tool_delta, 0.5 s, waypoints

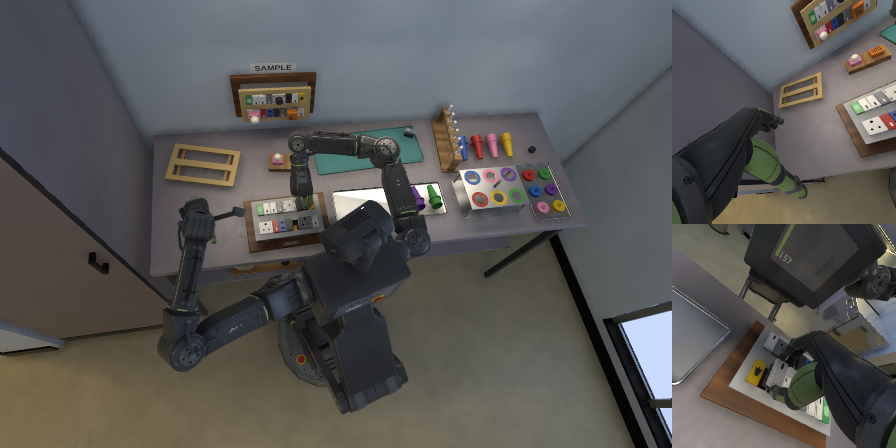R 28 1265 697, 0 100 0, 19 0 -98, 39, tips 15 19 124, 23 74 125, 5 74 125, -10 42 56, -22 42 51. L -257 1072 489, 0 100 0, 41 0 -91, 96, tips 15 12 123, 21 -106 124, 4 -106 125, -13 -107 122, -28 -104 102. Base. Camera 1377, 10 90 42, 99 -11 0

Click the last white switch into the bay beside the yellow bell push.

R499501511500502499485t504546480i498475493m500476491r500500500l501500500 L500500500500500500500 B500500500
